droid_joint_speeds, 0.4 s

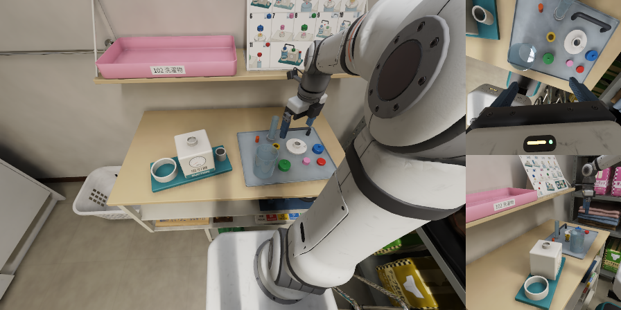R joints 13 -1 118 0 63 -40, 431 -88 1032, 1 -1 -100, 46 -89 1, 106. Torso joints 418. Camera -1 147 1443, 62 -3 -78, -5 -100 0

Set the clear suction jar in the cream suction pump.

[-0.40, 0.17, 0.28, 0.00, -0.46, -0.29, 0.04, 0.000]
